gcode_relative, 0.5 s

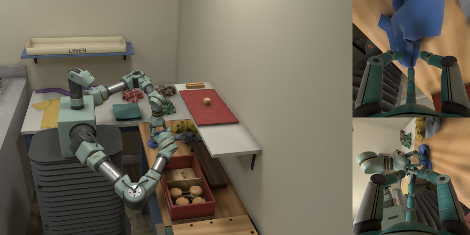R 460 -89 174, 14 94 -31, -41 -23 -88, 29, tips 0 -23 147, 20 12 147, -20 11 147. L 450 92 53, 0 0 -100, 100 -4 0, 42, tips 0 29 146, 25 -14 146, -25 -15 147. Base. Camera 127 -1621 1156, 22 85 -49, 97 -22 4

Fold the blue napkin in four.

T1 G91 G1 X0.0 Y0.0 Z0.0 A0.0 B0.0 C0.0 S29.9
T2 G91 G1 X-19.6 Y-7.8 Z-16.0 A0.1 B-0.1 C10.0 S42.2
